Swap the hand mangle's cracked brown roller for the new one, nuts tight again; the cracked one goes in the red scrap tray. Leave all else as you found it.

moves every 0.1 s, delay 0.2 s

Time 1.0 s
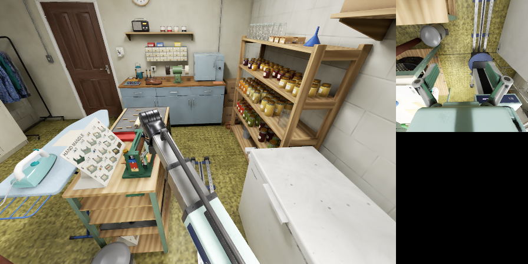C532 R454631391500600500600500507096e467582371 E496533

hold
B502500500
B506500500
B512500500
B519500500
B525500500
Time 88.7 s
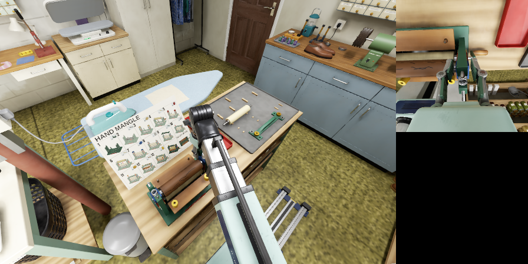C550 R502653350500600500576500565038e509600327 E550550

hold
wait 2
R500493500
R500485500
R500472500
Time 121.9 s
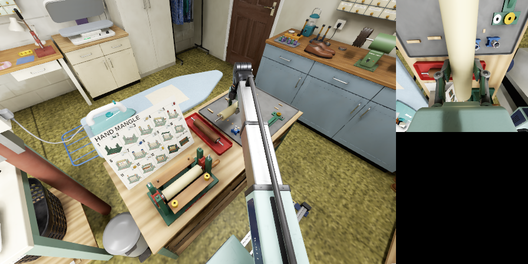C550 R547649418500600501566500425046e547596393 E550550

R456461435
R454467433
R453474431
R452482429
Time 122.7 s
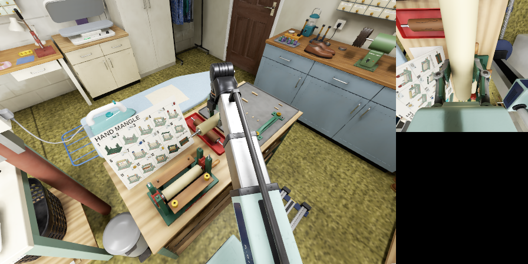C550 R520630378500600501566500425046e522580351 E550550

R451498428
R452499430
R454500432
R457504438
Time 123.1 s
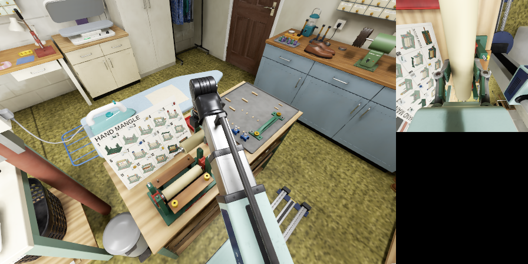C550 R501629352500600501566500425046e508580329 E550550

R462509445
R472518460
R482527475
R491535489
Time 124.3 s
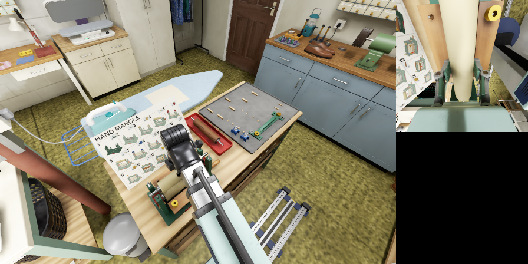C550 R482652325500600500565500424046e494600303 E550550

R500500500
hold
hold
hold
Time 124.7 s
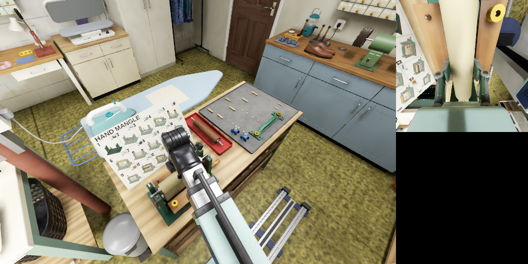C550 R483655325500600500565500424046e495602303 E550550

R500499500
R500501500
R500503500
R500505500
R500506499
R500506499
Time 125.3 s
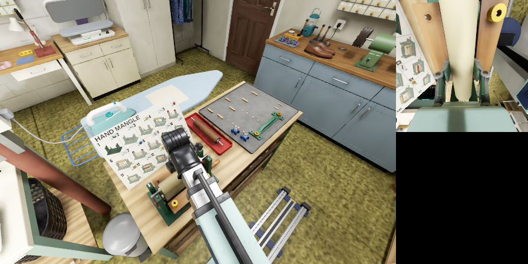C550 R482655325500600500565500424046e495603303 E550550

R501505499
R501505500
R500505500
R500506500
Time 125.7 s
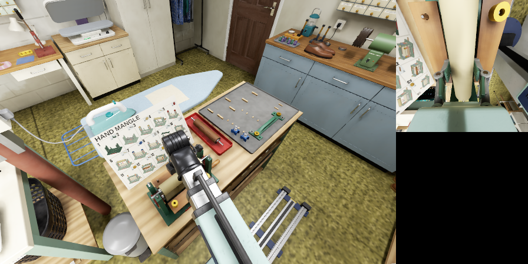C550 R482658324500600500565500424046e495605303 E550550

R500506500
R500506500
hold
hold
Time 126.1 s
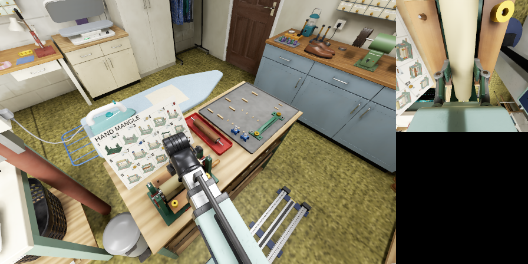C550 R483660325500600500565500424046e495607303 E550550

R500498500
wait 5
R500500499500500500513
hold
hold
hold
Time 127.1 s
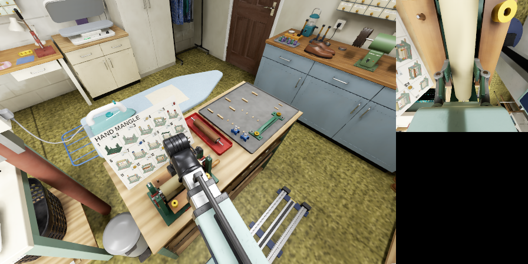C550 R483661325500600500565500424046e495608303 E550550

hold
hold
hold
hold
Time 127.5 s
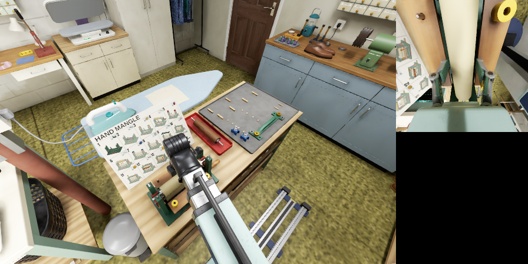C550 R482661324500600500565500424059e495608303 E550550

R500500501
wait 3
R500499500
R500493500
R500483500
R500468500
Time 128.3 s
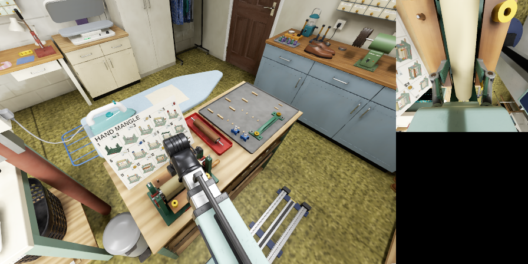C550 R482661325500600500565500424059e495608303 E550550

R500455500
R500445500
R502443501500499500478
R507449506500498500500
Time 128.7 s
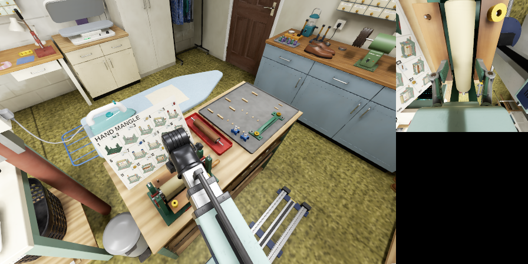C550 R482653325500600500565500424059e495601303 E550550

R515458514500496500500
R530471529500491500500
R544482544500485499500
R556492555500478499500
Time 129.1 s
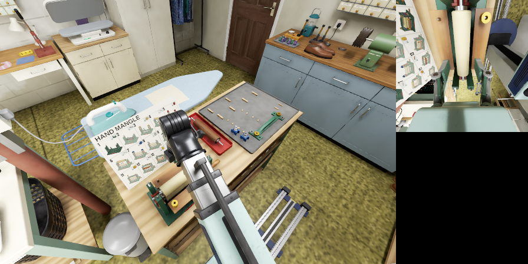C550 R484636326499600500566501425044e496587305 E550550

R561497560500473499500
R563502562500470500500
R563507562500469500500
R563514561500468499500
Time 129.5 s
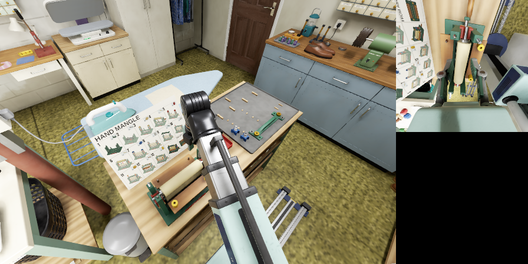C550 R500632342500600500580500440037e508583319 E550550

R562521560500468499500
R560529559501468499500
R559535558501468500500
R558539557501468500500
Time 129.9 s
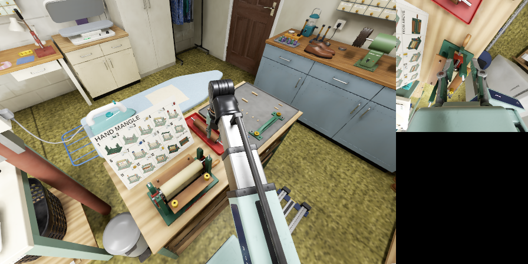C550 R520635361499600499596500472037e524585338 E550550

R557541556501468499500
R555540554501468499500
R553539552500468499500
R549537548500468500500
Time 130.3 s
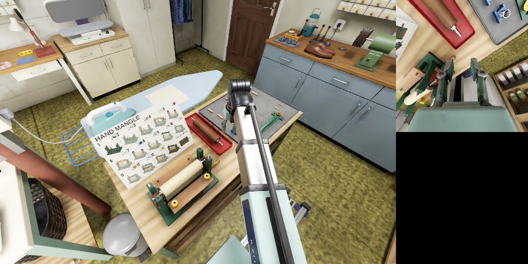C550 R536645378499600500600501502037e540594355 E550550

R544535543500468500500
R537532536501470500500
R530530529501474499500
R522527521501480499500
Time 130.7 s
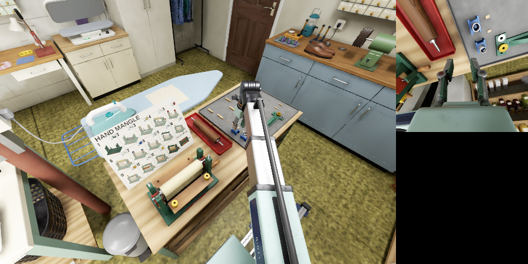C550 R553657394499600499593501537037e554605371 E550550

R515525515500486499500
R508519508500492500500
R504514504500496500500
R501508501
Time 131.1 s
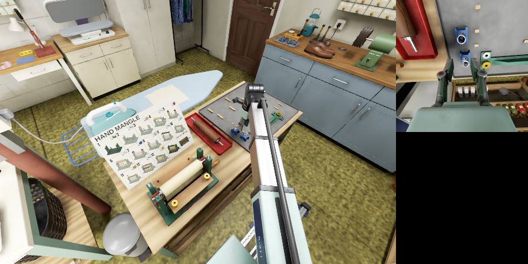C550 R563667403500600500579500562037e561612379 E550550

hold
hold
hold
R500505500
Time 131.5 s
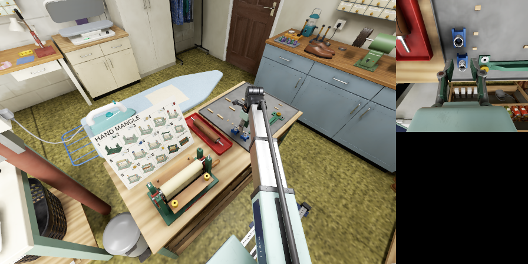C550 R564672405500600500575500566037e562616380 E550550

R500511500
R501519500
R501524500
R501524500
R500521500
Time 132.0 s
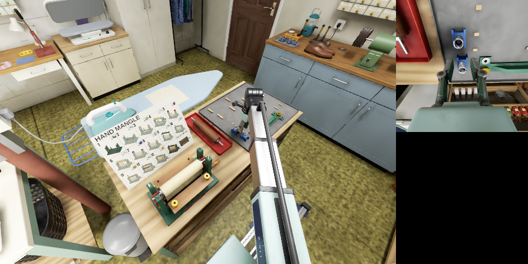C550 R564674405500600500575500566037e562618380 E550550

R500515500
R500511500
hold
hold
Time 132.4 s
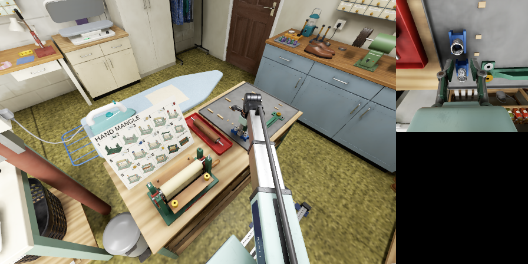C550 R565682405500600500575500566037e562624380 E550550

hold
R500500500500500500472
hold
hold
hold
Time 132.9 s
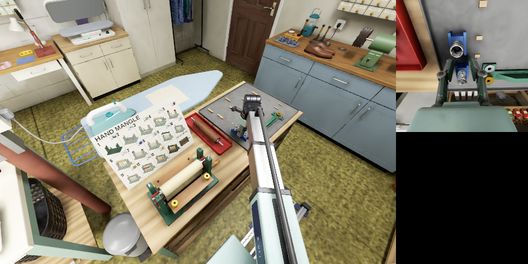C550 R565683405500600500575500566037e562626380 E550550

hold
hold
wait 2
R500493500
R500485500
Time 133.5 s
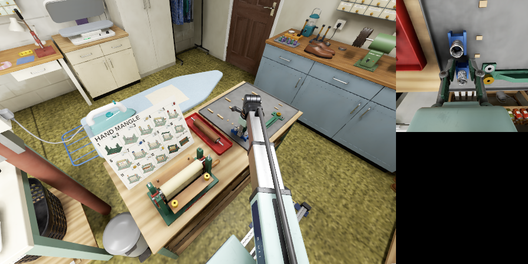C550 R565683405500600500575500566030e562626380 E550550

R500473500
R499464499
R495458496
R489454490
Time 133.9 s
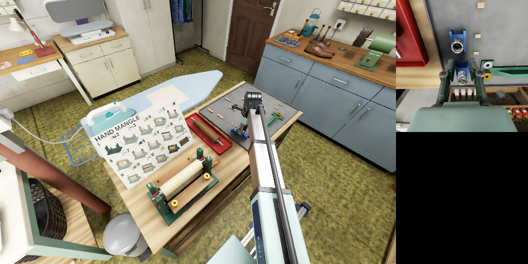C550 R565678405500600500575500566030e562622380 E550550

R476452479
R464451468
R453452459
R448454454
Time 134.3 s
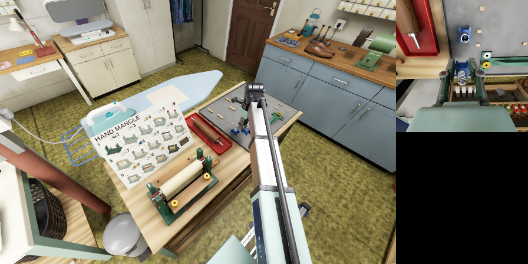C550 R560663401500600500575500566030e559610377 E550550

R445455452
R444456452
R444457452
R444457452
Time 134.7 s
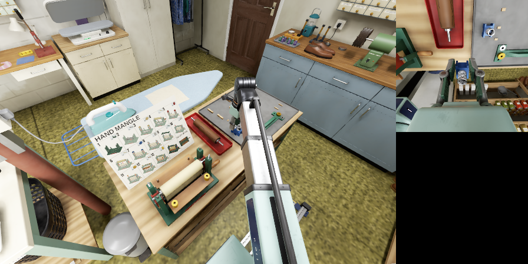C550 R544648387500600500575500566030e546597364 E550550

R443459451
R442463449
R440470448
R439478446
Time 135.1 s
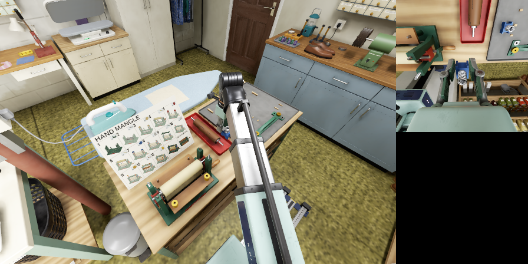C550 R525634371500600500575500566030e530585349 E550550

R437486445
R436493444
R435498444
R435500444
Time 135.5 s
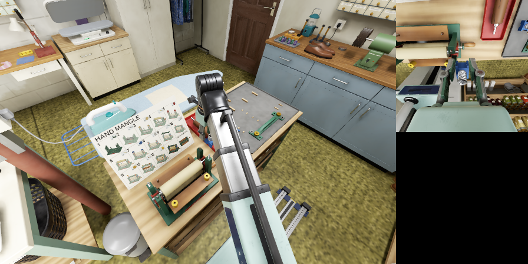C550 R505627353500600500575500566030e514578333 E550550

R436500445
R438500446
R441500449
R445501452
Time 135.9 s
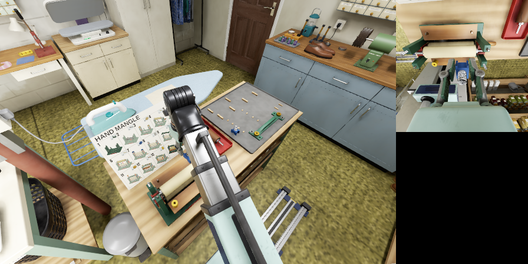C550 R484626335500600500575500566030e497578316 E550550

R449502457
R454503461
R459506466
R465510471
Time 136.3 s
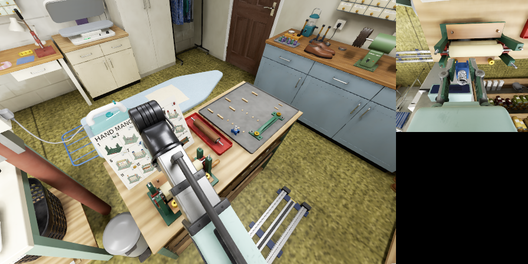C550 R467627320500600500575500566030e482579303 E550550

R474516478
R483521486
R491522492
R496520497
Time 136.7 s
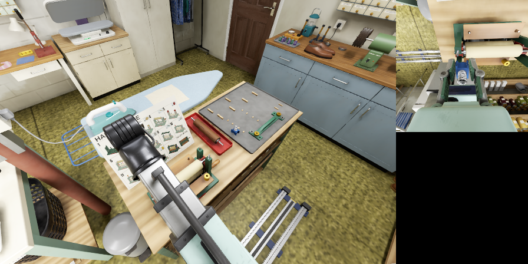C550 R457629311500600500575500566030e472581294 E550550

R498516499
R500511500
R500506500
hold
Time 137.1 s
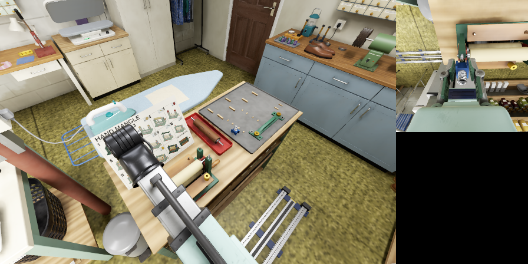C550 R454636309500600499575500566030e471587292 E550550

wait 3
R500501500
R500502500
R500504500
R500506500
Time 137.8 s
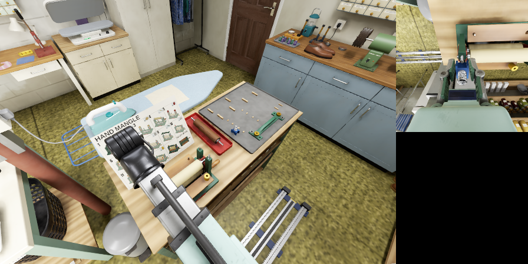C550 R454638309500600500575500566030e471588292 E550550

R500507500
R500507500
R500507500
R500507500
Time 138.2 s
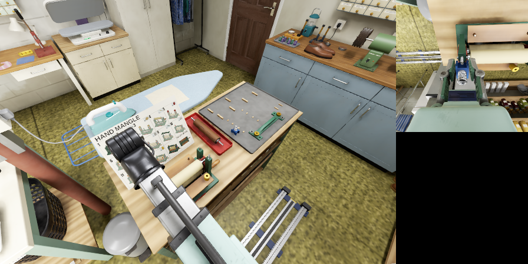C550 R454639309500600500575500566030e471590292 E550550

R500508500
R500508500
R500508500
R500507500
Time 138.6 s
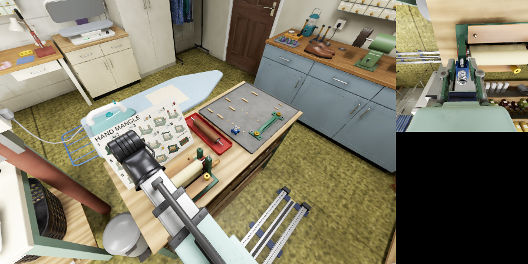C550 R454641309500600500575500566030e471592292 E550550

R500507500
R500507500
R500507500
R500507500
